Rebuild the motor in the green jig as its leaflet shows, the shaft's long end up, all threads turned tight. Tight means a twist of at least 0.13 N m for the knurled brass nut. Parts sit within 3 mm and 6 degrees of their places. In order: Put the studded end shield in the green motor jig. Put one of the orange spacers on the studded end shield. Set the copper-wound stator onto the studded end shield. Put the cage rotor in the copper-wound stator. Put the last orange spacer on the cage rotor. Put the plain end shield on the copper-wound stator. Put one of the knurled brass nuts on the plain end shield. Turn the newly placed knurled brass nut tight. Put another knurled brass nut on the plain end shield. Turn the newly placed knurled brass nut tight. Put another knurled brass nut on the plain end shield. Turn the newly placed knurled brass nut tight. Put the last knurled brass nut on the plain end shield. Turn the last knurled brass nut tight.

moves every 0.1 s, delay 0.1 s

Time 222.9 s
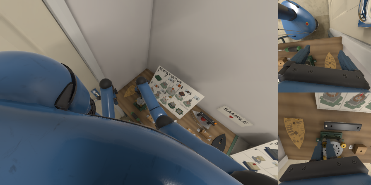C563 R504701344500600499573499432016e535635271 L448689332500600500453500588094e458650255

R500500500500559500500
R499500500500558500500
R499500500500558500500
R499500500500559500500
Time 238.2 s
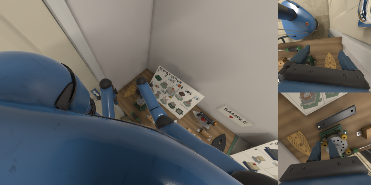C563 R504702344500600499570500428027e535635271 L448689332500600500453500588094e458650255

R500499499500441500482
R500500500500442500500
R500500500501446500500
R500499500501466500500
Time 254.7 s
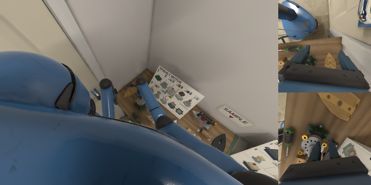C563 R504702344501600501517499599027e535635270 L448689332500600500453500588094e458650255

R500501499
hold
hold
hold
R500490500
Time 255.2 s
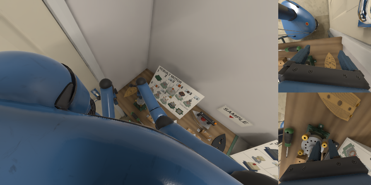C563 R504702344501600501517499599027e535635270 L448689332500600500453500588094e458650255

R500479500500499500500
R501467498500494501500
R503461494499486501540
R510468480499470500540
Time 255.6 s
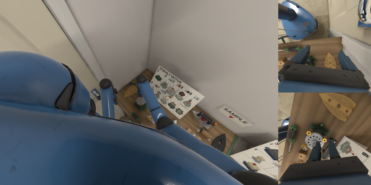C563 R505687342500600501501499600027e536636269 L448689332500600500453500588094e458650255

R518481465500455499540
R524494456500449499540
R526502452499448500540
R526505451499448500540
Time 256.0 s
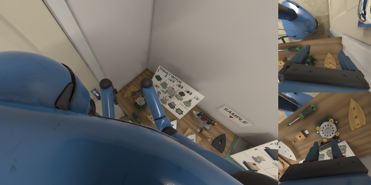C563 R514685325500600501439499579054e543645253 L448689332500600500453500588094e458650255

R525506453499449499540
R522506458499455499500
R518505465499462499500
R513503474499472499500
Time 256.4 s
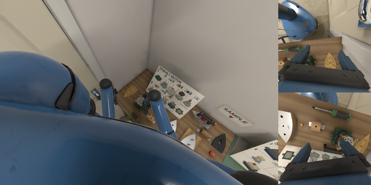C563 R524687307500600501402500522094e550650235 L448689332500600500453500588094e458650255

R509502483500482500500
R505501492500491500500
hold
R500500500
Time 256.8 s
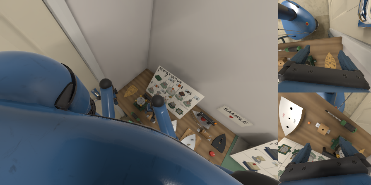C563 R526687303500600501400500505094e552651230 L448689332500600500453500588094e458650255

hold
hold
hold
hold
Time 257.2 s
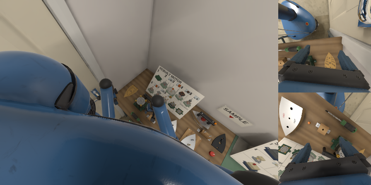C563 R526687302500600500400500505094e552651230 L448689332500600500453500588094e458650255

hold
hold
hold
hold
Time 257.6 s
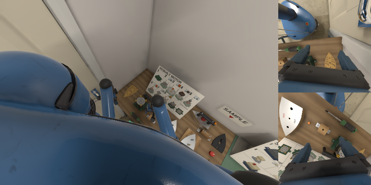C563 R526687302500600500400500505094e552651230 L448689332500600500453500588094e458650255

hold
hold
hold
hold
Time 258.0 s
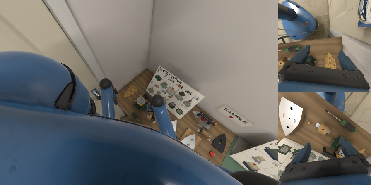C563 R526687302500600500400500505094e552651230 L448689332500600500453500588094e458650255

done
